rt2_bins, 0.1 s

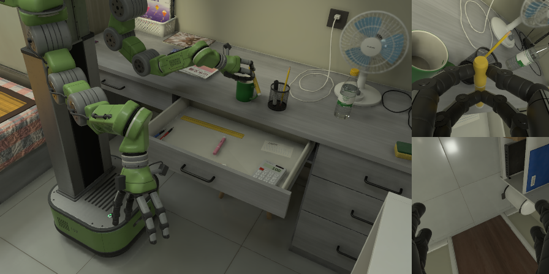R 670 -518 285, 27 -35 -90, 92 -19 35, 126, tips 18 -74 147, 18 74 147, -18 74 147, -18 -74 147. L 576 324 296, 52 71 -48, 76 -13 63, 10, tips 18 12 146, 18 -13 146, -18 -3 146, -18 6 145. Camera 1073 -966 997, -38 71 -60, 87 49 4

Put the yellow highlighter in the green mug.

0 128 128 128 128 128 128 0 128 128 128 128 128 128 128 128 128 128 128 128 125 139 138 136 147 134 255 128 128 128 128 128 128 128 128 128 128 128 128
